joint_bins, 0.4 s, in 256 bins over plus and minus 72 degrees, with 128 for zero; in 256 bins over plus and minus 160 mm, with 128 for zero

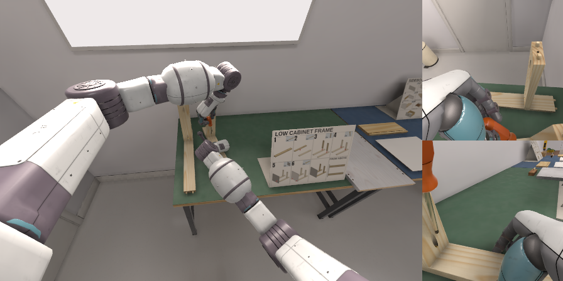R joints 33 5 -39 86 -26 -84 116, 752 -13 820, 50 21 -84, 38 -93 0, 34, tips 22 20 153, 22 94 155, 9 55 79. L joints 92 18 -88 78 -106 108 13, 760 38 1050, 38 -10 -92, 58 -75 32, 13, tips 17 -42 153, 34 -71 154, 11 -78 156. Torso joints 557. Base. Head 2 46. Camera 125 3 1538, 69 3 -72, 4 -100 0

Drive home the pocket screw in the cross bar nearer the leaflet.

128 128 128 128 128 128 128 41 128 128 128 128 128 128 128 128 128 116 134 153 120 150 114 186 1 129 128 128 127 129 127 128 128 128 128 128 128 128 128 128
